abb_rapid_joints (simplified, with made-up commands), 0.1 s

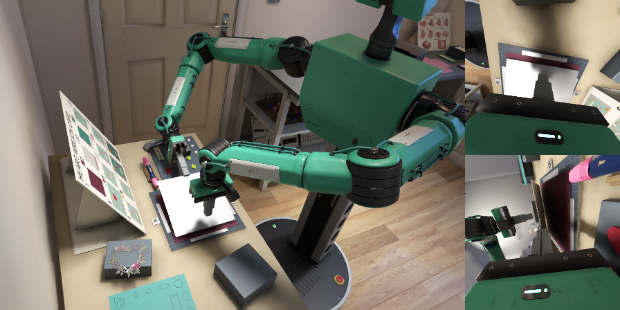R joints 45 73 -80 102 -7 38 -30, 513 -279 922, 31 92 -24, -7 -23 -97, 1. L joints 94 0 -112 80 98 -69 150, 565 -107 932, 0 0 -100, 95 -31 0, 0. Torso joints 692. Base. Camera 1045 343 1666, -61 -50 -62, -71 69 14
T_ROB_R: MoveAbsJ [45.1,73.4,-79.6,102.3,-6.5,38.4,-29.5], v10, fine, tool0;
T_ROB_R: g_MoveTo 0.5;
T_ROB_L: MoveAbsJ [93.8,0.0,-111.8,80.1,97.7,-69.2,150.2], v10, fine, tool0;
T_ROB_L: g_MoveTo 0.0;
Set_torso [691.7];
Set_base [0.0,0.0,0.0];

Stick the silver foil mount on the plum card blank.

T_ROB_R: MoveAbsJ [44.5,72.4,-79.5,102.3,-6.4,37.2,-30.0], v80, fine, tool0;
T_ROB_R: g_MoveTo 0.3;
T_ROB_L: MoveAbsJ [91.9,-0.3,-112.6,78.9,96.3,-68.1,149.8], v100, fine, tool0;
T_ROB_L: g_MoveTo 0.1;
